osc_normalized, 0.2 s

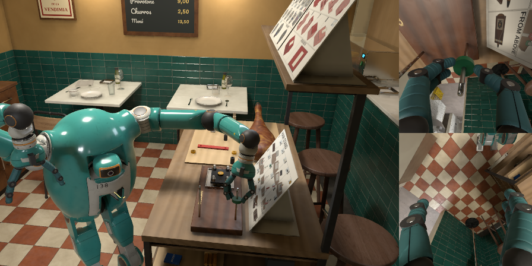R 301 -320 1194, 0 0 -100, 0 100 0, 126, tips 0 -75 146, 12 74 147, -12 74 147. L 588 292 1018, 5 -25 -97, 90 43 -7, 34, tips 0 22 145, 12 -24 147, -12 -34 147. Base. Camera 1231 -523 1767, -66 62 -42, 68 73 1

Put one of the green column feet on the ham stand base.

[0.000, 0.000, 0.000, 0.000, 0.000, 0.000, -1.00, 0.000, 0.000, 0.000, 0.000, 0.000, 0.000, 0.000, 0.000, 0.000, 0.000, 0.011, -0.060, -0.203, -0.043, -0.004, 0.70, 0.000, 0.000, 0.000, 0.000, 0.000, 0.000, 0.000, 0.000, 0.000, 0.000, 0.000, 0.000]
